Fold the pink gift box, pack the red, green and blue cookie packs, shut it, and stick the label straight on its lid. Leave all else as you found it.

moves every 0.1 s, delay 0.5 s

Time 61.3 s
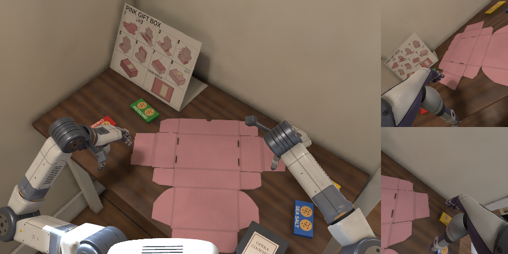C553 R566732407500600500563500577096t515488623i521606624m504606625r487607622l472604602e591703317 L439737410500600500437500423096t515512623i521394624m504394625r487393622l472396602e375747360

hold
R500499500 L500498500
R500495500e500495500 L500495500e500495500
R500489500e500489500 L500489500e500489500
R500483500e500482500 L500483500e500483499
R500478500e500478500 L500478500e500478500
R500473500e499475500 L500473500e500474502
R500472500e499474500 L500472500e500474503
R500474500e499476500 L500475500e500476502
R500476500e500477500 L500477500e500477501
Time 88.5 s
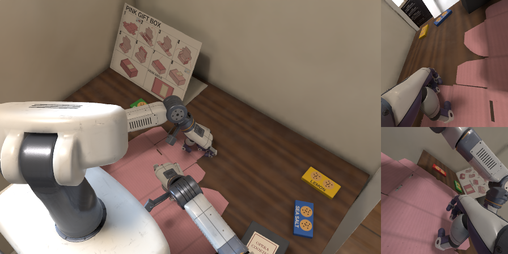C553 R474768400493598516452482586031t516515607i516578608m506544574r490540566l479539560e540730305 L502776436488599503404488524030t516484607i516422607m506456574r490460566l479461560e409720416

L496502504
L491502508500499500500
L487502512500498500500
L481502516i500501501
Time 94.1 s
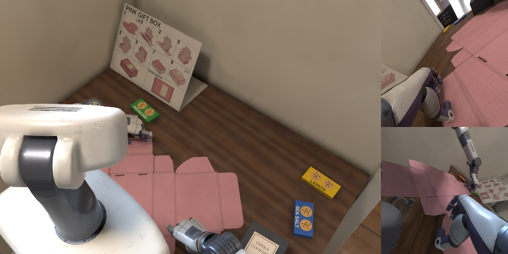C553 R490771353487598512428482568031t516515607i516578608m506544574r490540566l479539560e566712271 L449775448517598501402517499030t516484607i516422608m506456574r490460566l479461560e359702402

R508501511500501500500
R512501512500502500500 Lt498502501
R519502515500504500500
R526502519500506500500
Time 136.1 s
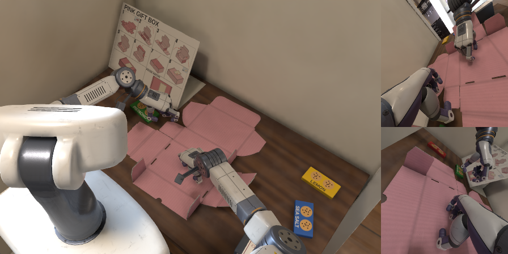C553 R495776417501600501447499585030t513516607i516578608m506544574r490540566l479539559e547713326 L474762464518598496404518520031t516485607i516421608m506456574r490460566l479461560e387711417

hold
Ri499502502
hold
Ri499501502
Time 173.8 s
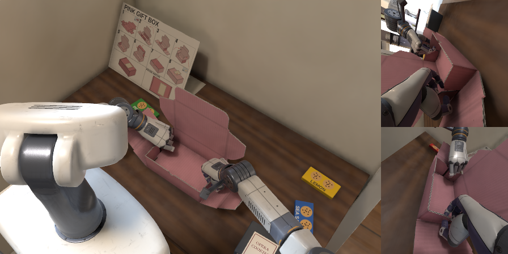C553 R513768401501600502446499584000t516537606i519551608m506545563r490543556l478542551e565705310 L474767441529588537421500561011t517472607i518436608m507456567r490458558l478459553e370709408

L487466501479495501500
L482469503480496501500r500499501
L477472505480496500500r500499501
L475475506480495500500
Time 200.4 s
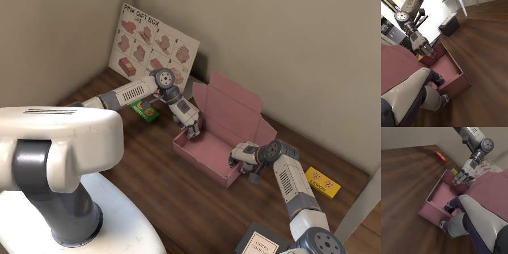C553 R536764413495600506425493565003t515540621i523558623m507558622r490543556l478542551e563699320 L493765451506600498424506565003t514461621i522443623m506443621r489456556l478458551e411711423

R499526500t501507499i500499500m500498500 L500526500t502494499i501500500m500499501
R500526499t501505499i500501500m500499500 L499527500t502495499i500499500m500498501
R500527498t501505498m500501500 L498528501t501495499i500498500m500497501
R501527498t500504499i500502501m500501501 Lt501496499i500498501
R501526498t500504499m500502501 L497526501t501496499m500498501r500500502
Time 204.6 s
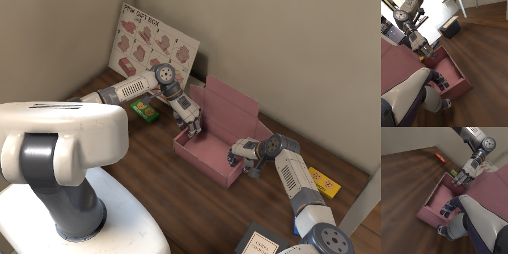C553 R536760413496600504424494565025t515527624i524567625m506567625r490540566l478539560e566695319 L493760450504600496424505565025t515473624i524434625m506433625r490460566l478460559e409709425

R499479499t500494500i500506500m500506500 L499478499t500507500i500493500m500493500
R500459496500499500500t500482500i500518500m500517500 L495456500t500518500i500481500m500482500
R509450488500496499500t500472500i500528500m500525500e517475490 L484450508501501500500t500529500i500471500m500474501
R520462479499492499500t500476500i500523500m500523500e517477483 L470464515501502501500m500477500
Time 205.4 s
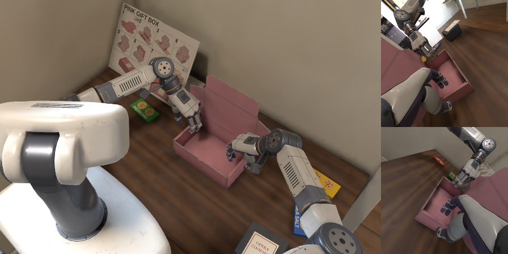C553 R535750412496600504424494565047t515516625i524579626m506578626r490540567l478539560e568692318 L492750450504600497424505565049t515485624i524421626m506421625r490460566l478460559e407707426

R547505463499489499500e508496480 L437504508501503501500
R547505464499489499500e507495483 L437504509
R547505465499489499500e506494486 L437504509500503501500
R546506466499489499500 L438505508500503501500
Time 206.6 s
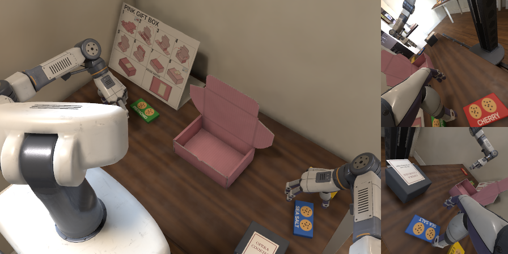C553 R583750375499600501404498528085t515496625i524597626m506597626r490540566l478539560e578685299 L427746462501600500431501573086t515504624i524403625m506403625r490460566l478460559e367687420

hold
hold
R500500500
hold
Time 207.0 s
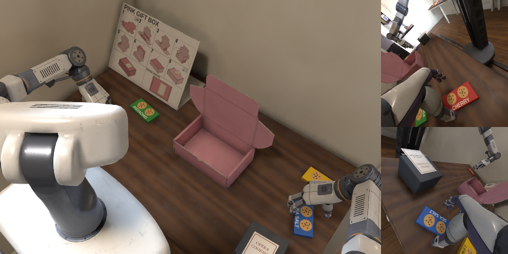C553 R585761373499600500403499523085t515496625i524597626m506597626r490540567l478539560e575690303 L413757464501600500433501574086t515504624i524403625m506403625r490460566l478460559e364686418

hold
R501499500
L500499500
R500499501
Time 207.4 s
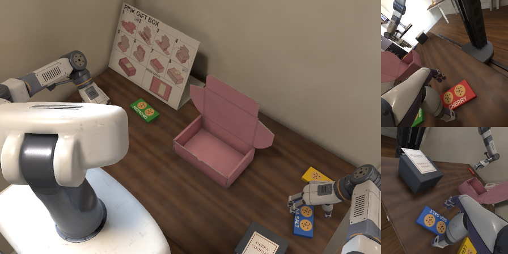C553 R585761373500600500403500523085t515496625i524597626m506597626r490540567l478539560e575690303 L413761464500600500434500575086t515504624i524403625m506403625r490460566l478460559e365688418

hold
hold
hold
R500511501t500502500i500499500m500499499r500500499 L499511500t500499500i500501500m500501500
R500522501500499500500t500507501i499497501m500497500r500500497l501500498 L499521499t500498500
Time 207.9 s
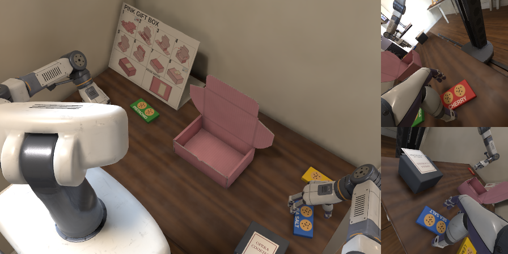C553 R585761373500600500403500523085t515496625i524597626m506597626r490540566l478539560e575690303 L413761464500600500434500575086t515504624i524403625m506403625r490460566l478460559e365688418

R499528501t500501500i499500500m500499500r500500499l501500500 L499527499t500494501i500503500m500503500
R499525501t500504500i500497500m500498500r500500499l500500499 L500523500500501500500t500494500i500505500m500505500
R500517501t500501499m500496500r500500501l500500501 L500517500t500498500i500501500m500501500
R500512500t500502500i500497500r500500501 L500511500t500495500i500503500m500503500r500500499l501500499
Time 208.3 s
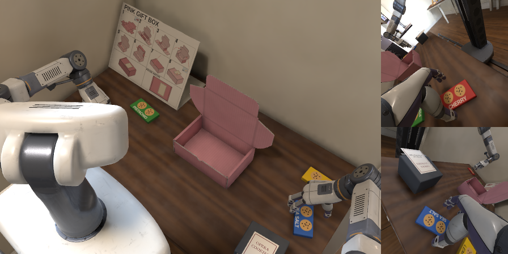C553 R585761373500600500403500523085t515496625i524597626m506597626r490540566l478539560e575690303 L412761464500600500434500575086t515504624i524403625m506403625r490460566l478460559e365688418

Rt500499500i500501500m500499500 Lt500499500i500501500m500501500r500500501l501500500
Rt500505500i500498500m500497500r500500499l500500499 Lt500495500i500503500m500503500r499500500
Rt500501500i500501500m500499500r500500501l501500500 Lt500501500i500501500r500500501
Rt500504500i500499500m500497500r500500499l500500499 Lt500490500i500512500m500512500
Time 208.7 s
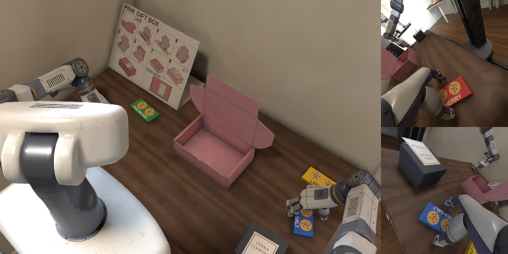C553 R585770374499600500402499522078t515501625i523594626m506594625r490540565l479539559e572694307 L412770464500600500434500575076t515498625i524407625m506407625r490460566l478460559e368693417

Rt500507500i500492500m500490500r500500501l500500501 Lt500499500i500502500m500505500
Rt500510500i500490500m500489500 Lt500495500i500502500m500501500r500500499l500500499
Rt500509500i500491500m500495500 Lt500497500i500505500m500504500r499500500l500501500
Rt500502500i500497500m500497500 Li500505500m500505500
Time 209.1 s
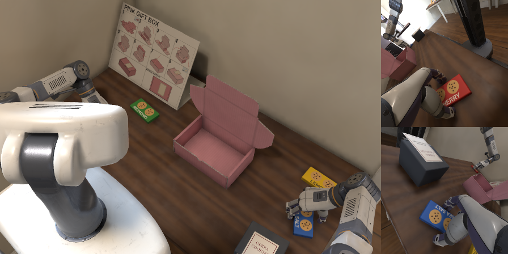C553 R585772374500600500402500522072t515504625i524592626m506590625r490540565l479539559e571695309 L412772464500600500434500575071t515495624i524409625m506409625r490460566l479460559e369695417

Rt500497500i500496500m500499500 Lt500496500i500505500
Rt500501499i500499499m500497499r500500499 Lt500498500i499500500m501500500
Rt500508499i500497499m500496499r500500497l500501498 Lt500494500i499502500m500501500r501499499l500499499
Rt501513499i500497500m500495499l501500497 Lt501489499i499504500m500504499r501500497l501500497
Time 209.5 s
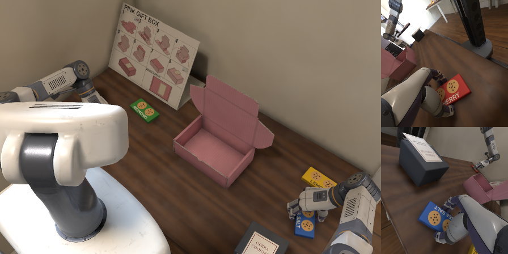C553 R585772374500600500402500522057t515511625i524584626m506581626r490540566l479539560e571695309 L412772464500600500434500575061t515490625i524414625m506414625r490460566l479461559e369695417

Rt501511499m500495499r500500497l501501497 Lt501489499i500505500m500505499l501500497
R500497500t500512499i500494500m500492499r500500497l501501497 L500497500t501489499i500507499m500507499r500500497l501500497
R500491500i499493499r500500497 L500491500t500489499i500508499r500500497l501500497
R500479500r500500497l500500498e509488490 L500479500r500500497
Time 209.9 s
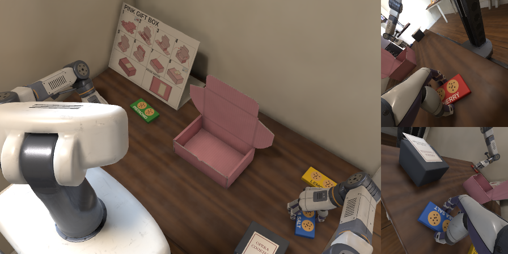C553 R585772374500600500402500522056t515510624i524581625m506580625r490540566l479539560e571695309 L412772464500600500434500575056t515489625i524418626m507418625r490460566l479461560e369695417

R500466500r500500497l500500498e512482485 L500466500r500500497l500500498
R500465499e512482486 L500465500
R500478499i500495500r500501497l500501498 L500478499t501488499r499499497l500499498
hold
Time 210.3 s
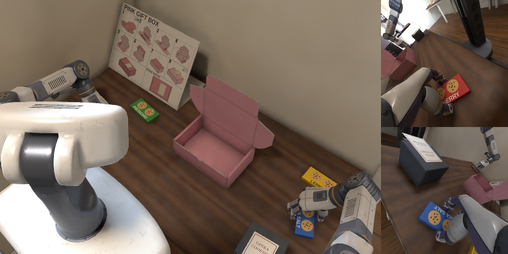C553 R585771374500600500402500522052t515513624i524581626m506580625r490540562l479540556e571695308 L412771464500600500434500575053t515487625i524419625m506419625r491460563l479461556e369695417

hold
Rr499501499l500501498 Lr500499499l500499499
R499499500500501500500 L500497500500498500500
R499493500500508500500 L501480500500491500500
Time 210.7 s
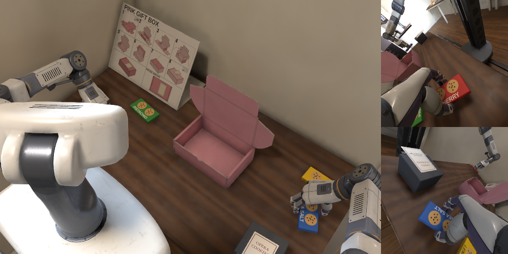C553 R585760374500600500402500522052t515512624i523580625m506579625r490540559l479540553e575690304 L412760464500600500434500575052t515487625i524420625m506420625r491460559l479461553e365688417

R500486500500516500500r500502499 L504462500500484500500r500499499l500499499
R500481500500521500500 L517457497500479500500
R499480499500522500500 L532465494500478500500
R497481501501521500500 L545480492500477500500r499498499
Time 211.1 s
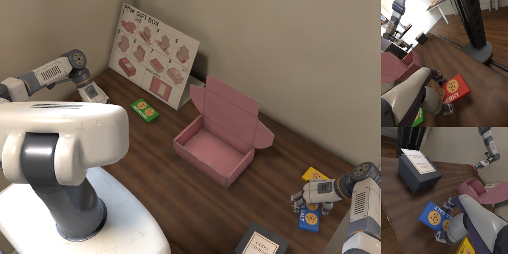C553 R585760374500600500402500522052t515512624i524580626m506579625r490541557l478541552e576689304 L412760464500600500434500575052t515487625i524420625m506420625r490459557l479460552e364687417

R496482503501521500500 L551491493500478500500e501495502
R493484505500521500500 L553498492500477499500e504507502
R490485506500522500500 L554499492500477499500e507514503
R487488507500522501500 L554500491500477499500
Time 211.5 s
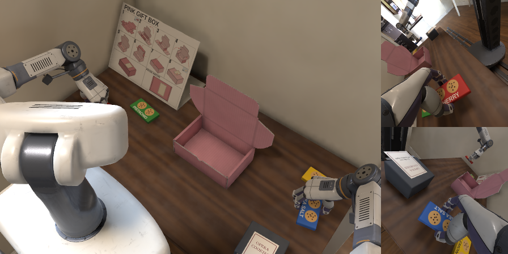C553 R585755374500600499409500541052t515512624i524580626m506579625r490543556l478542550e578688297 L416747464500600500420500560052t515487625i524420625m506420625r490458556l478458551e359677416

R486491508500522501500e503492485 L555500492500478499500
R485494510500521500500 L555500492500478500500
R485496510500521500500 L554500492500478500500
R484497510500522500500 L553499491500477500500
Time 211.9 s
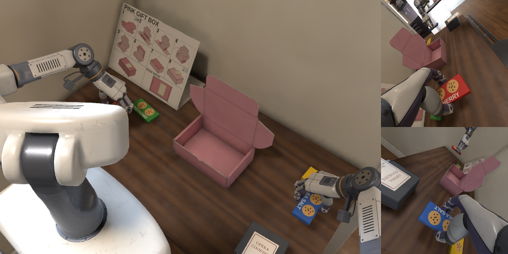C553 R583748375500600500424500565052t515512624i524580626m506579625r490543556l478542550e580685287 L435744461499600500406500534052t515487625i524420625m506420625r489457556l478458551e359674417

R484498509500522500500 L553499491500477499500
R483498510501521500500 L553499491500477499500
R483499509500521500500 L553499491500477500500
R484498510500522501500 L553499489501477500500
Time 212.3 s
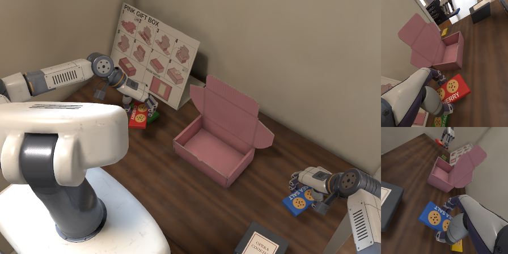C553 R578745378500600500442500582052t515512624i524580626m506579625r490543556l478542550e581682281 L453744458500600500400500509052t515487625i524420625m506420625r489457556l478458551e363683418

R484498510500522501500 L551500485501477500500
R484498510501522500500 L548501478501477500500
R483498510500522500500 L546502473500478500500
R484498510500522500500 L544502470500478500500
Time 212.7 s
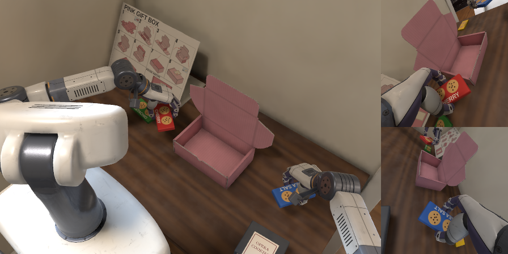C553 R572744381500600500467500595052t515512624i524580626m506579625r490543556l478542550e582681279 L473744455500600499402500480052t515487625i524420625m506420625r489457556l478458551e374694421

R484498510500522500500e497508516 L543504468500479500500
R484499510500522500500 L540513468501485500500
R485499509500520500500 L536526471501492500500
R490499506500514500500 L523542480
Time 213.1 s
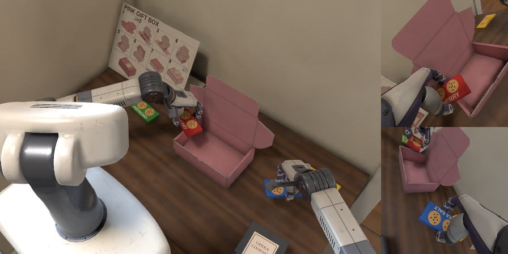C553 R566744385500600500495500600052t515512624i524580626m506579625r490543556l478542550e582681281 L493744450500600500412500452052t515487625i524420625m506420625r489457556l478458551e391706422

R495499503 L511552490
L502550498
L500538500
L500525500
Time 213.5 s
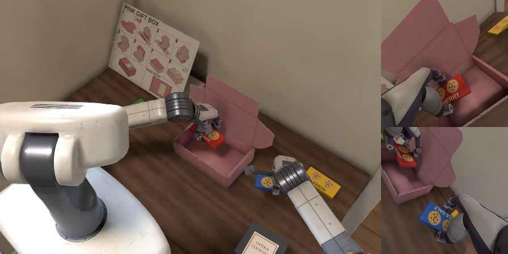C553 R560743389500600500524500597052t515512624i524580626m506579625r490543556l478542550e580684287 L510746438500600500428500431052t515487625i524420625m506420625r489457556l478458551e411717418

L499516500
L500509500
L500506500t501491499i500504500m499504499
L500503500t500497500i500501500m500502500
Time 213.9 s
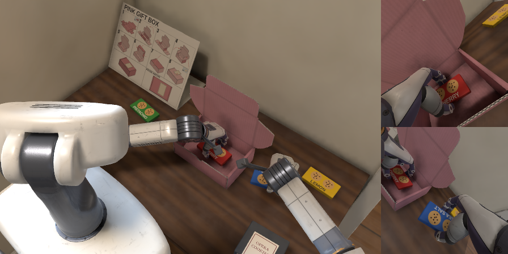C553 R557743390500600500536500593052t515512624i524580626m506579625r490543556l478542550e579686290 L516765433500600500430500429052t515487625i524420625m506420625r489457556l478458551e416724412

Lt500501500i500499500m500499500
Lt500503500i500497500m500497500
Lt500505500i500495500m500495500
Lt500510500i500490500m500490500r500502504l500502504
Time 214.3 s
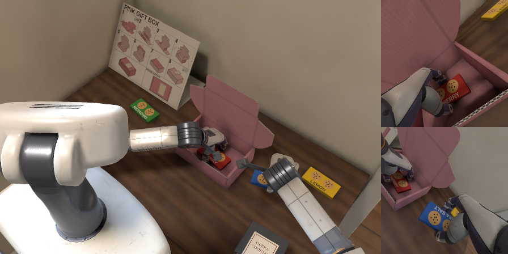C553 R557743390500600500535500593052t515512624i524580626m506579625r490543556l478542550e579686290 L516771433500600500430500429052t515487625i524420625m506420625r489457556l478458551e415726409

Rt501512499 Lt500508500i500493500m500493500r500501503l500501503
Lt500504500r500502506l501502506
Ll501500503
Lr500500504l500500503
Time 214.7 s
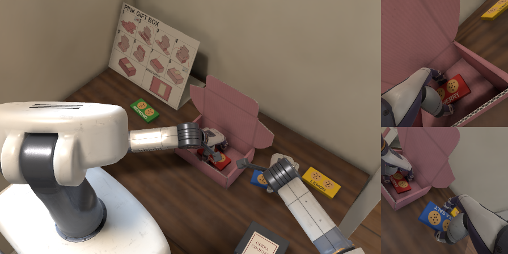C553 R557743390500600500535500594052t515512624i524580626m506579625r490543556l478542550e579686290 L516771433500600500430500429056t515489625i524418625m506418625r489457556l478458551e415726409

Lr500500502l500500502
Lr500500502
Lr500500502
Lr500500502l501500501
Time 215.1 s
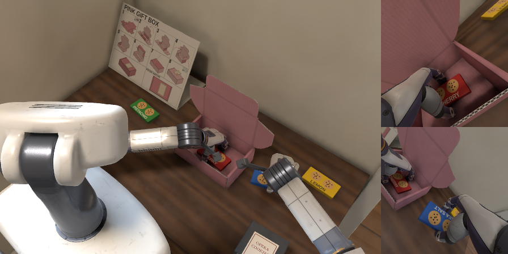C553 R557743390500600500535500594052t515513624i524580626m506579625r490543556l478542550e579686290 L516771433500600500430500429073t515498625i524409625m506409625r490458560l478460554e415726409

L500488500t500506500i500494500m500494500
L499466499r500501501e501491511
L499446500m500495500l500501501e502486517
L497438500e504483519
L489445506
L476457517499501500500
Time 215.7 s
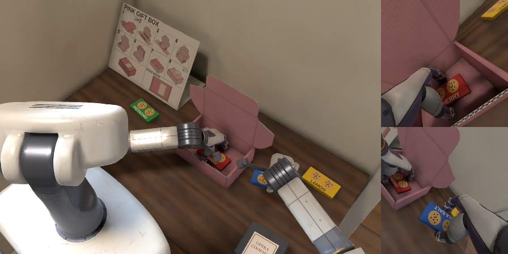C553 R557743390500600500535500594052t515512624i524580626m506579625r490543556l478542550e579686290 L516771433500600500430500429073t515497625i524409625m506409625r490459565l478460558e415726409

L463473528499502500500
L455486535
L451496538
L451501539500501501500
